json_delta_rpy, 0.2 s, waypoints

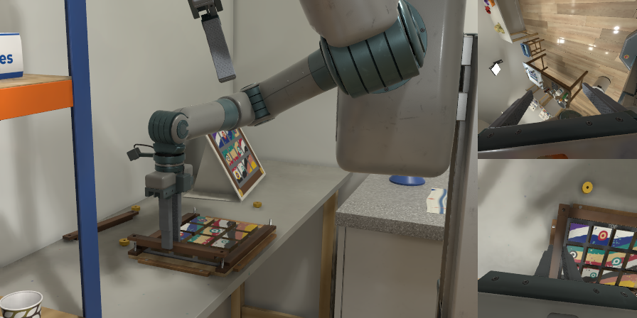R 510 -150 58, 0 0 -100, -15 -99 0, 23. L 273 262 519, -41 65 -64, -1 -70 -71, 128. Base. Camera 35 999 539, 26 -94 -23, -96 -27 1

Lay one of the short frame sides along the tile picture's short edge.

{"right": {"position": {"x": 0.0, "y": -0.3, "z": -17.0}, "grip": 0.00}, "left": {"position": {"x": 0.1, "y": 0.0, "z": -0.1}}, "base": {"forward": 0.0, "left": -0.1, "turn_left": 0.0}}
